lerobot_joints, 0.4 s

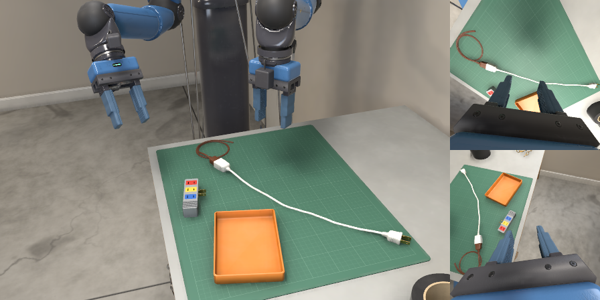R joints 34 -12 120 29 -79 124, 450 -338 183, 64 15 -76, 36 -92 13, 48. L joints -32 20 87 0 -103 -21, 491 -47 152, 5 -4 -100, 80 60 2, 54. Torso joints 788. Base. Camera 1282 -339 589, -83 19 -52, 26 97 -5
{"right_j1.pos": 34.3, "right_j2.pos": -11.8, "right_j3.pos": 120.1, "right_j4.pos": 29.4, "right_j5.pos": -79.4, "right_j6.pos": 123.6, "right_grip.pos": 51, "left_j1.pos": -32.4, "left_j2.pos": 19.8, "left_j3.pos": 86.6, "left_j4.pos": 0.4, "left_j5.pos": -102.7, "left_j6.pos": -20.7, "left_grip.pos": 57, "t1.pos": 787.8, "forward.pos": 0.0, "left.pos": 0.0, "turn_left.pos": 0.0}

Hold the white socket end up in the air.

{"right_j1.pos": 31.4, "right_j2.pos": -10.2, "right_j3.pos": 116.1, "right_j4.pos": 38.9, "right_j5.pos": -73.7, "right_j6.pos": 105.0, "right_grip.pos": 51, "left_j1.pos": -39.0, "left_j2.pos": 21.9, "left_j3.pos": 79.5, "left_j4.pos": 0.1, "left_j5.pos": -99.6, "left_j6.pos": 26.4, "left_grip.pos": 57, "t1.pos": 787.8, "forward.pos": 0.2, "left.pos": -0.1, "turn_left.pos": 0.0}
